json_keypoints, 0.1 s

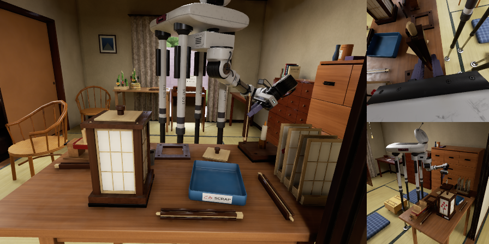R 465 13 182, -31 -70 -65, -92 40 0, 19. Base. Camera 1080 -710 386, -83 49 -27, 50 86 3
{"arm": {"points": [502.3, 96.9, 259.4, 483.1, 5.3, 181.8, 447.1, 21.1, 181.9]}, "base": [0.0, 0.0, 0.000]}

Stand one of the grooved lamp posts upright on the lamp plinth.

{"arm": {"points": [504.5, 98.2, 252.3, 477.0, 10.3, 174.8, 457.8, 18.8, 174.8]}}
